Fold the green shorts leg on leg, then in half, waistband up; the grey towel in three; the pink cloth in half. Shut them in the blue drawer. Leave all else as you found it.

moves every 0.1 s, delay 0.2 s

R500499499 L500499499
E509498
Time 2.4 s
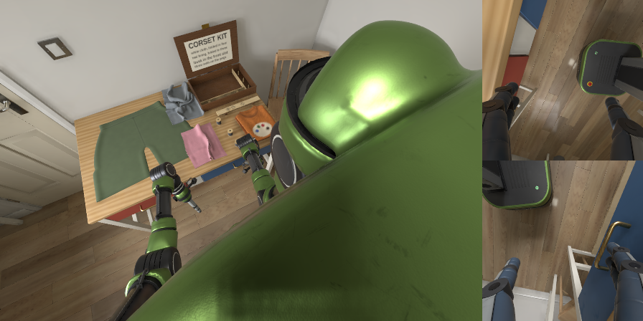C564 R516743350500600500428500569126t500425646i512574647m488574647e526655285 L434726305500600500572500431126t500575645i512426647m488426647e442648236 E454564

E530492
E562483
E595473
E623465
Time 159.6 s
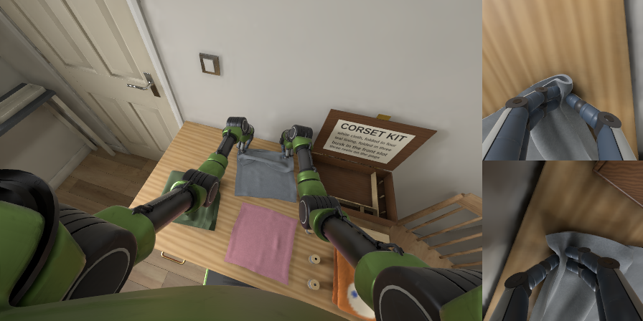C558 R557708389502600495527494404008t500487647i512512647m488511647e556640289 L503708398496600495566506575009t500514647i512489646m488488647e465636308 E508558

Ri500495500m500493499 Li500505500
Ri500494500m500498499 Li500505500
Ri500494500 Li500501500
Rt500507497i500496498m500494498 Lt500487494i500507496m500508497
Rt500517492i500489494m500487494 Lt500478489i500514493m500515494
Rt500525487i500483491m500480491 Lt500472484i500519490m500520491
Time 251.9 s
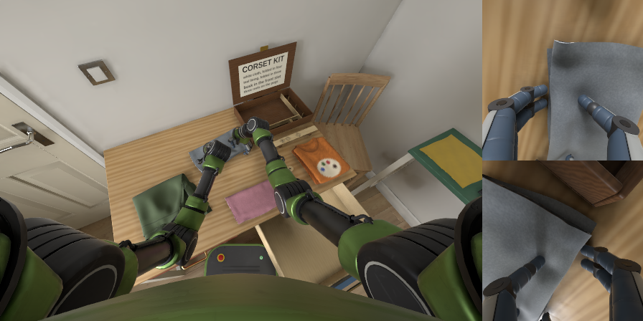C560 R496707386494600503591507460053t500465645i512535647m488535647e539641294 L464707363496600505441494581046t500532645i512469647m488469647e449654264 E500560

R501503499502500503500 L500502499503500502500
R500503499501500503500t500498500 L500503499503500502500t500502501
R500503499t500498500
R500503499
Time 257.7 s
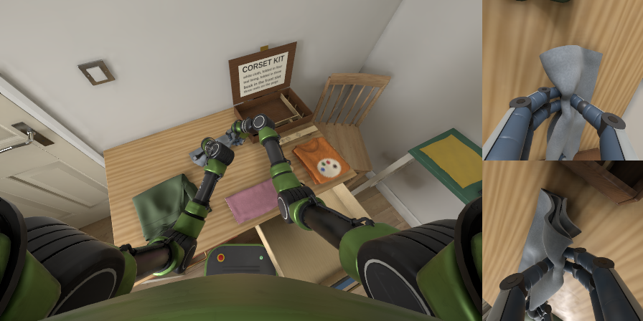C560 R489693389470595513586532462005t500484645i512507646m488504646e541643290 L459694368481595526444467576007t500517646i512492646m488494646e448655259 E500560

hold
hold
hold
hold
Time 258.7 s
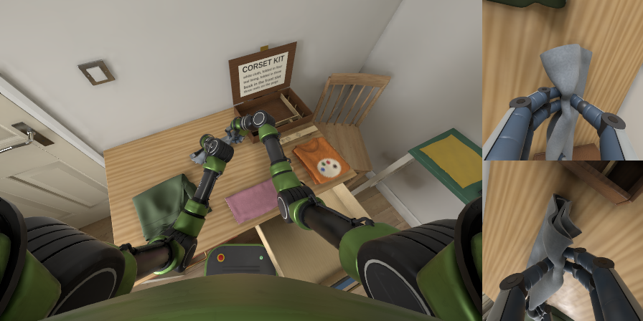C560 R488688389470595513586532462005t500484645i512507646m488504646e541643291 L459689368481595526444467576007t500517646i512492646m488494646e449655260 E500560

R505470497500503499500 L503470500500503500500
R507470497500504499500 L504470501499504500500
R508470496500504499500 L505470501499504500500
R510470495500505498500 L506470501499505500500
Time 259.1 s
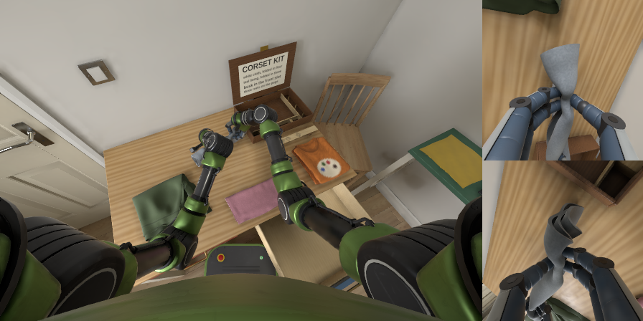C560 R490679388471595514586532459005t500484645i512507646m488504646e541644290 L459679368482595527446468578007t500517646i512492646m488494646e449655261 E500560

R511471494500507498500 L507471502499506499500
R513473493500508497500 L509473502499508499500
R516475492500509497500 L510475503499509499500
R518478491500510497500 L512477504499511499500
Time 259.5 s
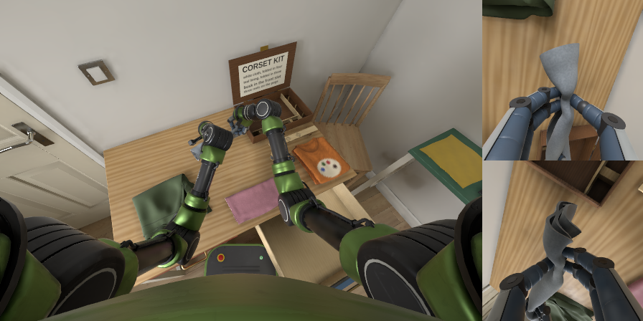C560 R493669387474595516583530454005t500484645i512507646m488504646e542644289 L462670369484595526451469582007t500517646i512492646m488494646e450654264 E500560

R519481490500511496500 L513480505499511499500
R519485489500512496500 L514484505498512499500
R519488489500512496500 L514488506498512499500
R519491489500512496500 L514491506498512499500
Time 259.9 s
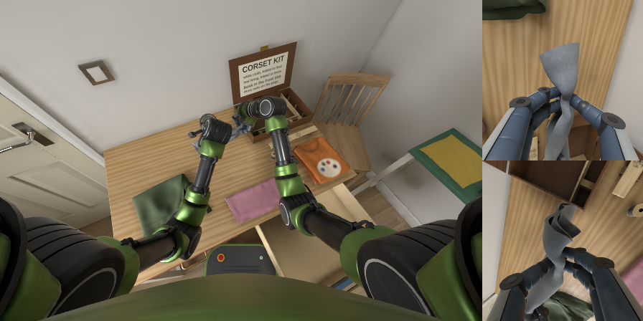C560 R499662384480596519579527445004t500484645i512507646m488504646e543646286 L466662371488596527461471587006t500516645i512492646m488494646e452653268 E500560

R519492489500512496500 L515493506499512499500
R519494489500512496500 L515494506499512499500
R519496489500512496500 L515495505498513499500t500473487
R518497489500512496500 L515496505498513499500
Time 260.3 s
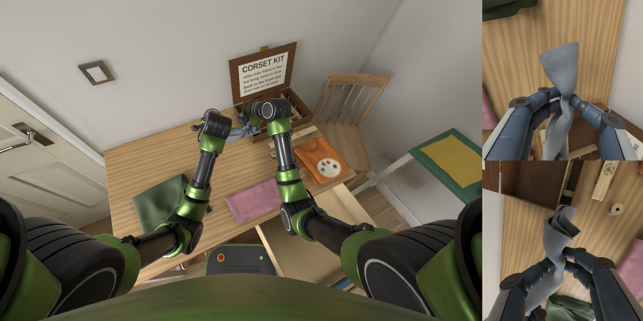C560 R506659381487597521571524434004t500485645i512507646m488504646e544648283 L471659373493596526473473593006t500516645i512492646m488494646e453652271 E500560

R518498489500512495500 L516497505498512499500
R517498489500513495500 L516497506499512499500
R516498490500512495500 L516497506499512499500
R514499491500511496500 L514498504499510499500
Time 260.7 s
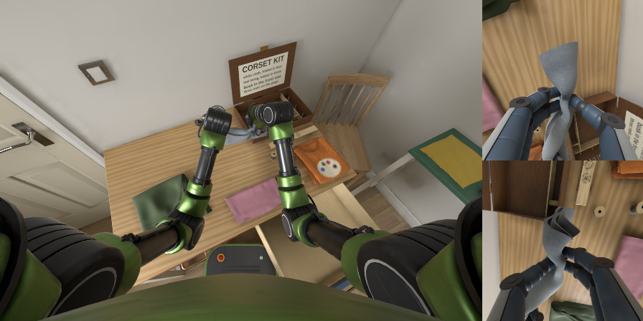C560 R512658378495597522562521425004t500485645i512507646m488504647e544649279 L476658375498597524486476596006t500516645i512492646m488494646e454651274 E500560

R510498493501508497500 L511499503499508499500
R506499495 L507499501
R503499497
L501499499500501500500
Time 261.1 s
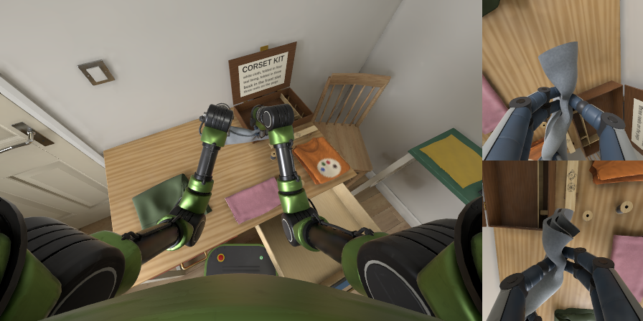C560 R517658375501597523554519418004t500485645i512507646m488504647e544651276 L481658377501597523497477597006t500515645i512492646m488494646e455650276 E500560

R500499499500501500500
R500499499
hold
hold
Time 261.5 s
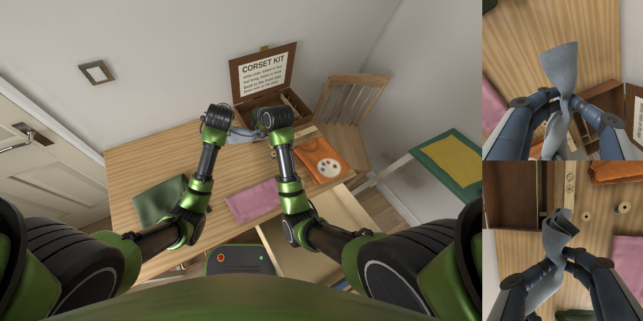C560 R517658375502597523553519417004t500485645i512507646m488504647e545651275 L482658377502597522498478597006t500515645i512492646m488494646e455650277 E500560

hold
hold
hold
hold
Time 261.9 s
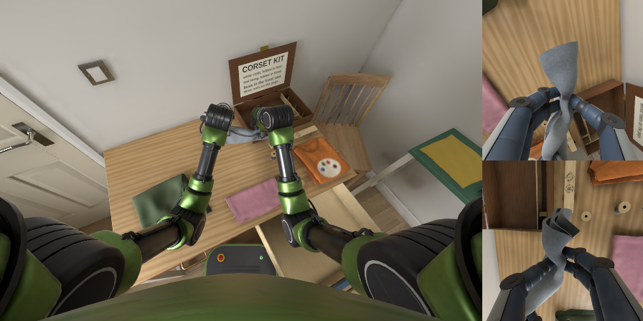C560 R517658375502597523553519417004t500485645i512507646m488504647e545651275 L482658377502597522498478597006t500515645i512492646m488494646e455650277 E500560

B500500496
B501500489
B501500480
B501499471
B501499462
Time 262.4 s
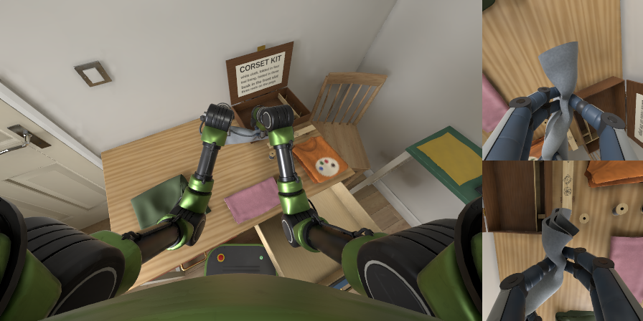C560 R517658375502597523553519417004t500485645i512507646m488504647e544651275 L482658377502597522498478597006t500515645i512492646m488494646e455650276 E500560

B501499454
B502499446
L500499499 B502498440
B502498434
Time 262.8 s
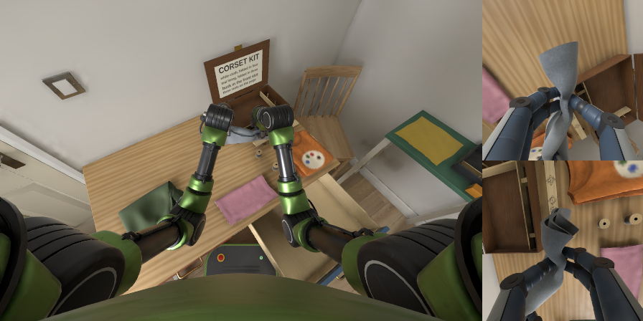C560 R517658375502597523553519417003t500485645i512507646m488505647e545651275 L482658377502597522498478597006t500515645i512492646m488494646e455650277 E500560

B502498428
B502498424
B502498421
B503498419
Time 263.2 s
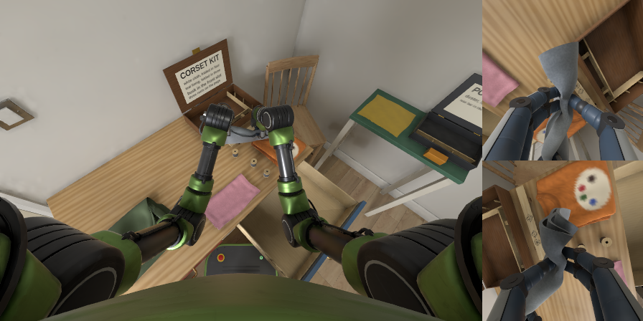C560 R517658375502597523553519417003t500485644i512506646m488505647e543651276 L482658377502597522498478597005t500515645i512492646m488494646e453650275 E500560

B503498417
B502497417
B502497418
B503498420
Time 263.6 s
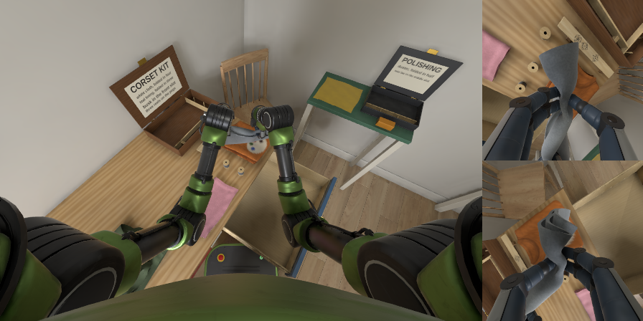C560 R517658375502597523553519417003t500486644i512506646m488505647e543651276 L482658377501597522498478597005t500515645i512492646m488494646e453650275 E500560

B502498423
B502498427
B502498432
B502499438
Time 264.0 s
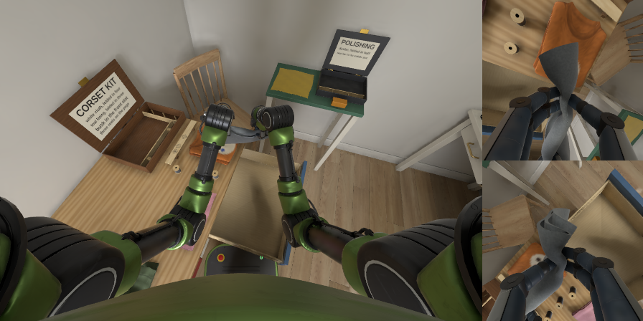C560 R517658375502597523553519417003t500486644i512506646m488505647e543651276 L481658377501597522498478597005t500515645i512492646m488494646e453650275 E500560

B502499445
B502499452
B501498460
B501499469
